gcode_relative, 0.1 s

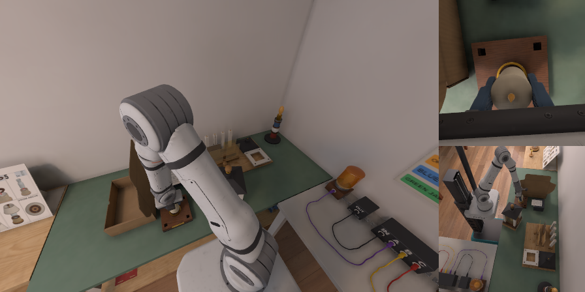R 410 196 93, 25 0 -97, -2 -100 -1, 48. Base. Camera 0 117 799, 68 -29 -67, -39 -92 0

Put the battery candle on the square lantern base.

G91 G1 X0.6 Y0.3 Z-2.2 A-0.1 B-0.2 C0.2 S37.7
